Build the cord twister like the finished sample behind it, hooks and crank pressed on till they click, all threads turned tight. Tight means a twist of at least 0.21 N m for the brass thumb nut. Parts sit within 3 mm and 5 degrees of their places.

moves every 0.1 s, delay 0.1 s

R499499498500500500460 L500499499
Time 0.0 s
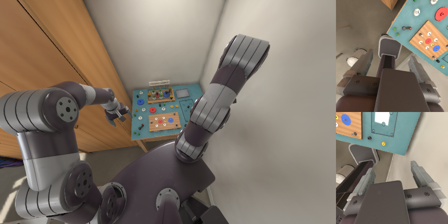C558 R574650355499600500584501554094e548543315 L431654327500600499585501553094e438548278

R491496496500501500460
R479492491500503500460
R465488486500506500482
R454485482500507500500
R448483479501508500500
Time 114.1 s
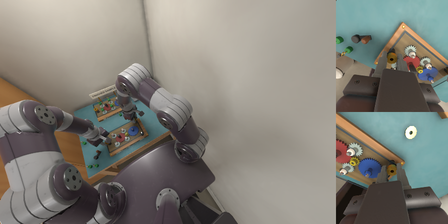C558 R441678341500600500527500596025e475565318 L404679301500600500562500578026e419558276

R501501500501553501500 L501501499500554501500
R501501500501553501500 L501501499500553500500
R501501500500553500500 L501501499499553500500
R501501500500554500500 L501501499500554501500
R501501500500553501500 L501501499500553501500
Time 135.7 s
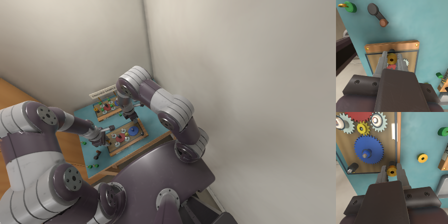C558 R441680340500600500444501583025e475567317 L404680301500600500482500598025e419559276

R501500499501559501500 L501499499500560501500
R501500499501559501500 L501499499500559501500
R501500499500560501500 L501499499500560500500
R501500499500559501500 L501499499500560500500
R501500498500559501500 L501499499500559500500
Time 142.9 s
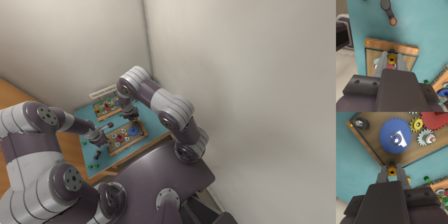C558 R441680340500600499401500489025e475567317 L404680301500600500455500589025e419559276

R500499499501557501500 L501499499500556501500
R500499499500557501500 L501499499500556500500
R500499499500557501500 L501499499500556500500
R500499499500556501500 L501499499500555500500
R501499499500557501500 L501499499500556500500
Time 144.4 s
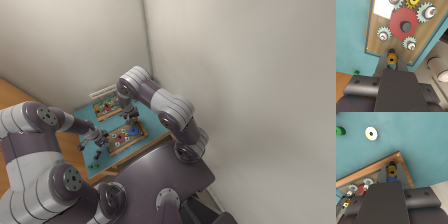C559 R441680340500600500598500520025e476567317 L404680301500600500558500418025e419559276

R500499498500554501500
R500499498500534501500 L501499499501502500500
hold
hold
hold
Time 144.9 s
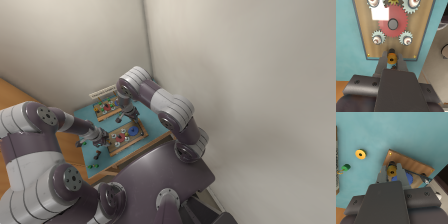C559 R441680340501600500592499460025e475567317 L404680301500600500539500408025e419559276

R500499498500512501500 L501499499500515500500
R500499498500522501500 L501499499500527500500
R500499498500517501500 L501499499501522500500
R500499498500507500500
hold
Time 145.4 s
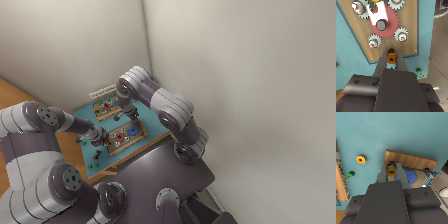C559 R441680340500600500582500442025e475567317 L404680301501600500514500401025e419559276

hold
L501499499500513500500
L501499499500524500500
L501499499501520500500
hold
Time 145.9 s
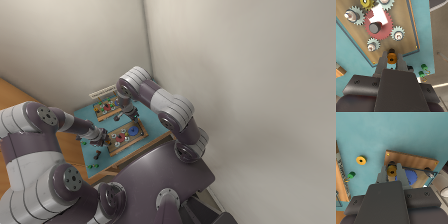C558 R441680340501600500581500441025e475567317 L404680301501600500493500400025e419559276

hold
L501499499500501500500
hold
hold
R501499499500500500500
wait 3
R500499499500500500519 L501499499500501500511
hold
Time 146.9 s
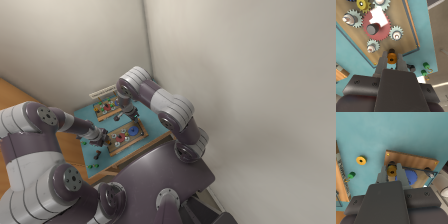C558 R441680340501600500581500441025e475567317 L404680301501600500490500400025e419559276

R500499498
hold
L500499500
R501496500500500501500 L500497500
R501493500 L501493499
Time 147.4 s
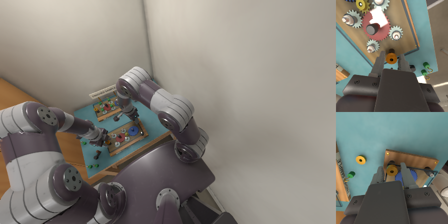C558 R441680340501600500581499441044e475567317 L404680301501600500489500401036e419559276

R499487502500497500500 L501482499
R497482504500492500500 L501470499
R494484509500483500500 L500459497
R490491514500474500500 L500453494500499500500
R487496517500469500500 L500458490500492500500
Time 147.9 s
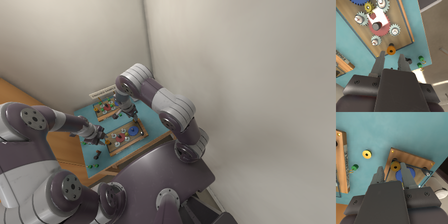C558 R439674343500600500590500456044e477564316 L404667300500600500489500401036e422552270

R487500517500468500500 L499469486500483500500
R487502517500467500500 L498478482499473500500
R488504517500468500500 L498483480499467499500
R488505517500468500500 L499486478499463499500
R488506517500468501500 L498487478500462500500
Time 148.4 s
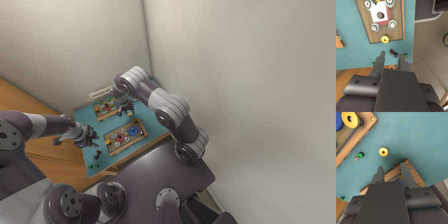C558 R432675352500600499599500512044e473570321 L403653292501600501530500405036e428542257

R489508515501472501500 L498488478499463500500
R491509512501477501500 L498487477499462500500
R495506507500486500500 L498487477499462500500
L498487478500463500500
R500499500 L498487478500463499500
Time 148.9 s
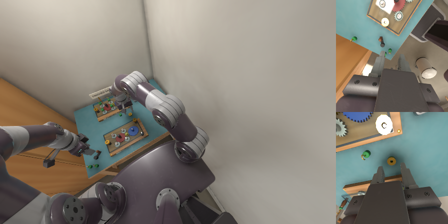C558 R427679358500600499587500550044e470578325 L401647281500600501583500445036e432538247

L498488477499463499500
L498488477499462500500
L498487478499463500500
L498487478499463500500
L498488478499462500500
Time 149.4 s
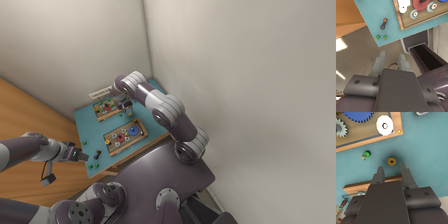C558 R427679358500600499587501549044e470579326 L400640269500600501600500509036e438535238

L498488478499463500500
L498487478500463500500
L498488479500465500500
L498489482499469500500
L499493488499480500500
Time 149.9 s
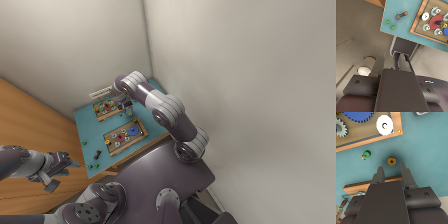C558 R427679358500600499587501549044e470579326 L399635259500600501574499567036e445533232

L500497495499492500500
hold
hold
R501508500
R501517499 L502499499
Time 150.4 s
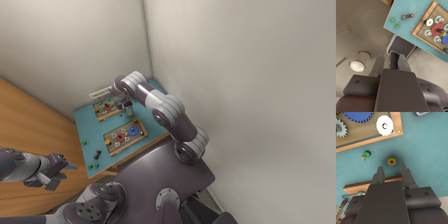C558 R427679358500600499587501549044e470579326 L398633257500600500565500576036e446533231

R501524499
R500524499
R500520500501500501500
R501513500
R501506499
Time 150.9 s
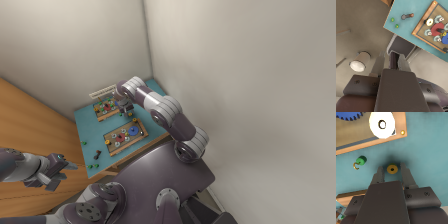C558 R427690358500600500587500549044e468586327 L398633257500600500565500576036e447533231

R501501499
hold
hold
R501499500500500500460
R501499500500500500460
R501499500500500500461
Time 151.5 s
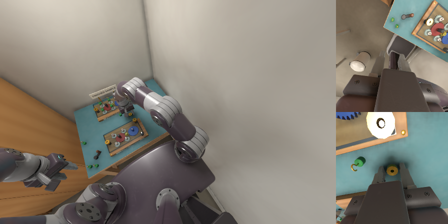C558 R427691358500600500587500549027e468587328 L398633257500600500565500576036e446533231

hold
R501491499
R502478498
R504467494500495500500
R509463488500488500500
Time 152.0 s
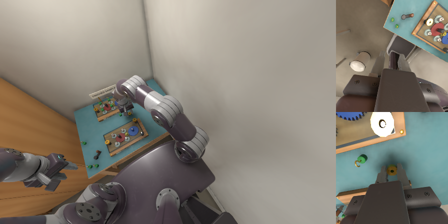C558 R427686358499600500587501550027e469584327 L398633256500600500565500576036e447533231

R515468480500478500500
R520477472500469499500
R523487468499465499500
R524493467499463499500
R524496467500463499500
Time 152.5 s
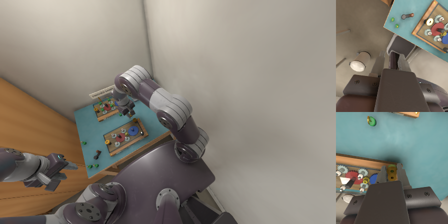C558 R436674346499600500554501584027e475568319 L398633257500600500565500576036e446533231

R524498466500463499500
R524500466499462499500
R524501466499462499500
R524502466500462500500
R524503467500463500500
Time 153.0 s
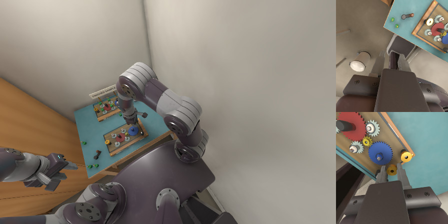C558 R448674329500600500490500599027e480559311 L398633257500600500565500576036e446533231

R522503470499467499500
R517503476499475499500
R512502484500484500500
R506500493500493500500
hold
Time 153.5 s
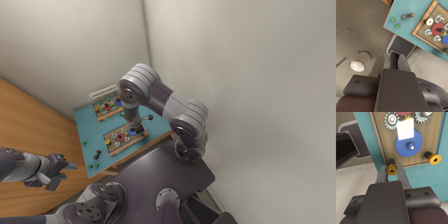C558 R456676317500600500447500585027e483556304 L398633257500600500565500576036e446533231

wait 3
R500500500
hold
R500500500
hold
hold
R501500500
R501502501
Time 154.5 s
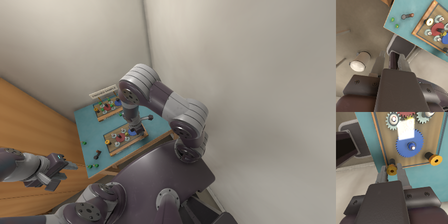C558 R456676317500600500447500585027e483556304 L398633257500600500565500576036e446533231

R501504501
R501505501
R501505500
R500505500
R500503500
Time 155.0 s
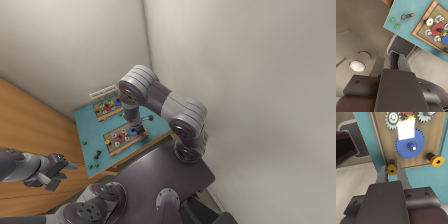C558 R456678317501600500447501585027e482557305 L398633257500600500565500576036e446533231

R501499500
R500499500
hold
hold
hold
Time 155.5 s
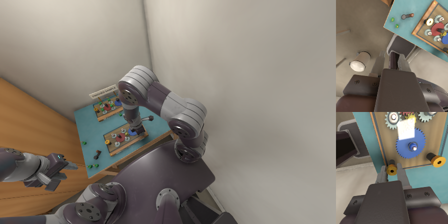C558 R456679317501600500447501585027e481558305 L398633257500600500565500576036e446533231

hold
R500499500500501501500
R500500500500517501500
R500501500500538501500
R500502500500551501500
R500502500500554501500
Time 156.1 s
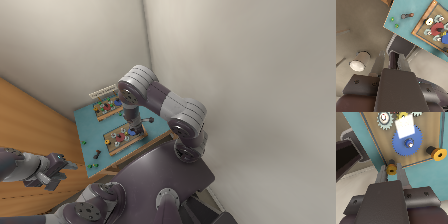C558 R456679317500600500469500595027e481558305 L398633257500600500565500576036e446533231

R500501500500553500500
R500501500500554500500
R500501500500554500500
R500501501500554501500
R500501501500554501500
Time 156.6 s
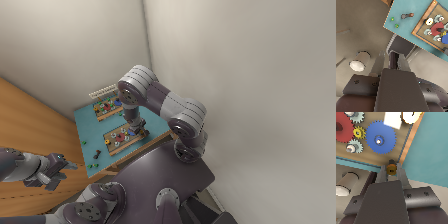C558 R456679317500600500560500580027e481558305 L398633257500600500565500576036e446533231

R500501501500555501500
R500501501500554500500
R500502501500554500500
R500501501500554501500
R500501501500553501500
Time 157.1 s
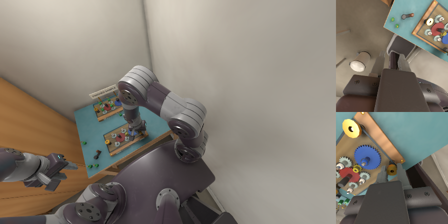C558 R456679317500600500600500496027e481558305 L398633257500600500565500576036e446533231

R500501501500554501500
R500502501500554501500
R501502501500554501500
R501501501500554501500
R501501501501554500500
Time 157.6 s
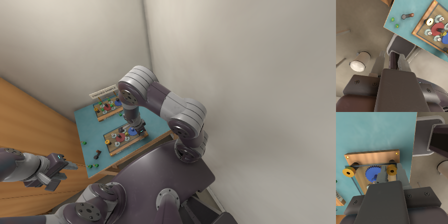C558 R456679317500600500555500416027e481558305 L398633257500600500565500576036e446533231

R501501501501552500500
R501501500500536500500
R501501500500516500500
hold
hold
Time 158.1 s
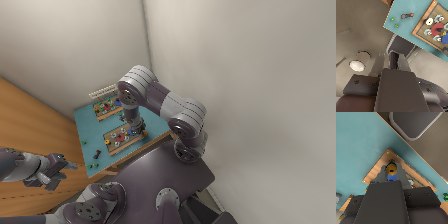C558 R456679317500600500487500401027e481558305 L398633257500600500565500576036e446533231

R501499500
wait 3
R501500500500500500510
R501500500500499500500
R501501500500493500500
R501501500500474500500
R501501500500454500500
R501500500500444500500
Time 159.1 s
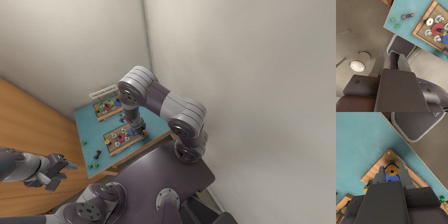C558 R456679317500600500502500400037e481558305 L398633257500600500565500576036e446533231

R501499500500442500500
R501499500500441500500
R501499500500441500500
R501500500500442500500
R500500500500442500500
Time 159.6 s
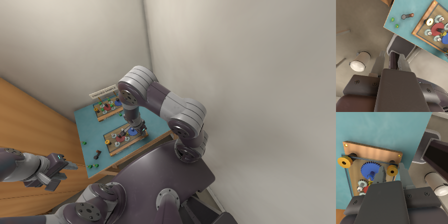C558 R456679317500600500587500451037e481558305 L398633257500600500565500576036e446533231

R500500499500441500500
R501499499500441500500
R501499500500442500500
R501499500500442500500
R501500500500441500500
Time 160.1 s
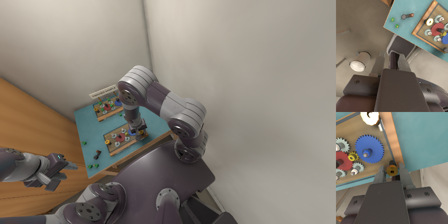C558 R456679317500600500586500551037e481558305 L398633257500600500565500576036e446533231

R501500500500441500500
R501500500501441500500
R501499499501441500500
R501499499500440499500
R501499500500441499500
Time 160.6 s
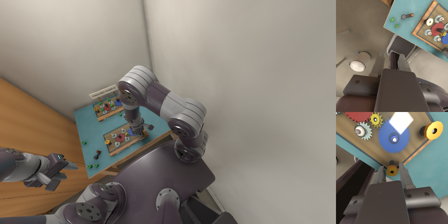C558 R456679317499600500499500600037e481558305 L398633257500600500565500576036e446533231

R501500500500441500500
R501500500500441500500
R501499500500442500500
R500499500501442500500
R501499500501441500500
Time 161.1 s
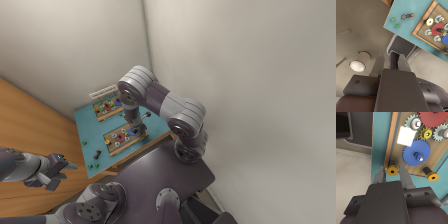C558 R456679317501600499412501548037e481558305 L398633257500600500565500576036e446533231

R501500500500441500500
R501500500500442500500
R501500500500445500500
R501499499500464500500
R501499499500486500500
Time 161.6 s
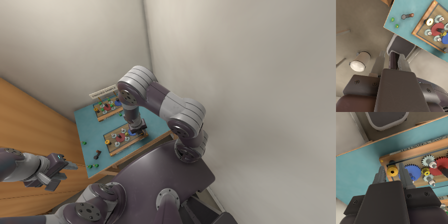C558 R456679317500600500414500449037e481558305 L398633257500600500565500576036e446533231

hold
hold
R501499500500501500464
hold
hold
